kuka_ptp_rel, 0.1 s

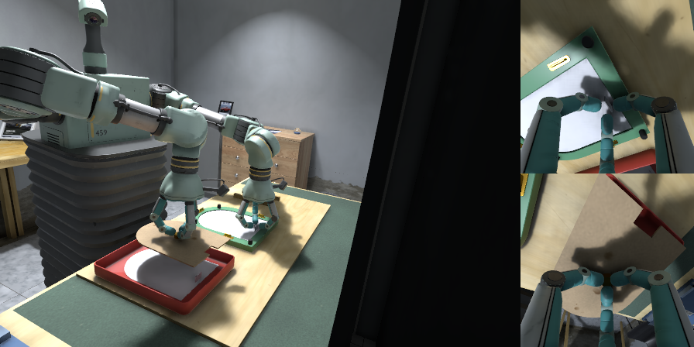R joints 104 22 -113 95 -110 93 -59, 518 -120 90, 2 -13 -99, 18 -98 13, 12, tips 0 -14 132, 12 7 132, -12 7 133. L joints 76 23 -78 79 -143 116 24, 571 127 35, 0 1 -100, 99 14 0, 19, tips 0 18 133, 15 -9 132, -15 -9 133. Torso joints 334. Base. Camera 984 -553 443, -50 82 -30, 84 54 8

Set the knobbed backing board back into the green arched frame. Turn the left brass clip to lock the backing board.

R: PTP_REL {A1 -0.06, A2 -0.34, A3 0.08, A4 -0.16, A5 0.03, A6 0.04, A7 0.17}
R: GRIP(0.0)
L: PTP_REL {A1 0.49, A2 0.99, A3 0.46, A4 1.08, A5 -0.11, A6 1.24, A7 2.36}
L: GRIP(15.8)
L: SET_thumb({thumb_x 0.0, thumb_y -1.5, thumb_z -0.5})
L: SET_index({index_x -1.2, index_y 1.6, index_z -0.7})
L: SET_middle({middle_x 2.2, middle_y 1.6, middle_z -1.2})
